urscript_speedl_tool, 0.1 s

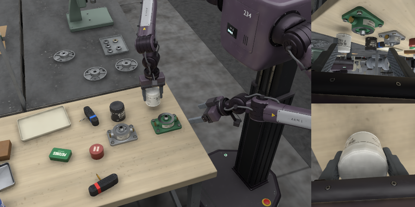R -42 996 1179, 0 100 0, -97 0 -24, 67. L 142 927 985, -71 59 39, -48 0 -88, 88. Base. Camera 1859, -2 66 75, 100 3 0

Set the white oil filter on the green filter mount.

speedl(in_tool([0.033, -0.008, -0.220, -0.02, 0.02, -0.99]), a=5) # right
rq_move(121) # right
speedl(in_tool([0.000, 0.000, 0.000, 0.00, 0.00, 0.00]), a=5) # left
rq_move(52) # left
set_base([0.000, 0.000, 0.00])
